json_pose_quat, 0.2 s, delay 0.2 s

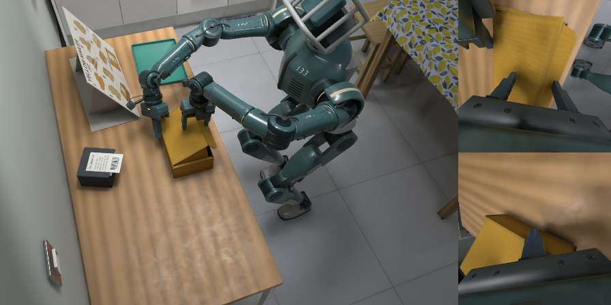R 638 15 868, 6 56 -83, 43 -76 -48, 0. L 509 56 932, 11 0 -99, -99 1 -11, 72. Base. Camera 770 920 2120, -24 -50 -83, -94 34 6
{"right": {"position": [0.638, 0.015, 0.868], "rotation": [0.277, -0.934, -0.205, -0.094], "gripper": 0.000}, "left": {"position": [0.509, 0.056, 0.932], "rotation": [0.039, -0.704, 0.708, -0.039], "gripper": 0.072}, "base": [0.000, 0.000, 0.000]}

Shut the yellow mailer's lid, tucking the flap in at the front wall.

{"right": {"position": [0.637, 0.015, 0.867], "rotation": [0.278, -0.934, -0.205, -0.093]}, "left": {"position": [0.513, 0.056, 0.942], "rotation": [0.117, -0.695, 0.699, -0.116], "gripper": 0.062}}
